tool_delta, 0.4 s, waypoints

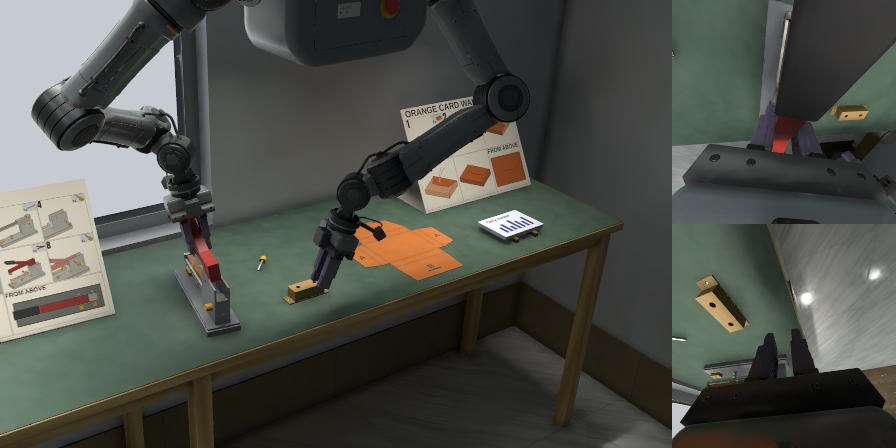R 2 867 1477, -31 94 -13, 42 2 -91, 22. L -266 828 1539, 20 98 -8, 89 -15 43, 26. Base. Camera 970, 2 45 90, 100 -4 0

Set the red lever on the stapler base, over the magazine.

R500500500 L502503514516500498474 B500500500
